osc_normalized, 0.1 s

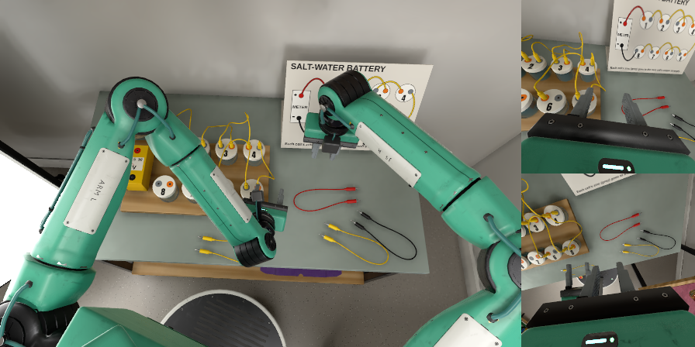R 615 -77 337, -7 -3 -100, 26 -96 1, 31. L 526 19 192, 81 17 -56, 20 -98 0, 54. Base. Camera 236 -74 1062, 35 14 -93, 39 -92 1

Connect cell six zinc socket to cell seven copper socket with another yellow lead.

[-0.074, -0.006, 0.069, -0.020, 0.140, -0.145, 0.44, 0.000, 0.000, 0.000, 0.001, 0.000, -0.005, 0.02, 0.000, 0.000, 0.000]
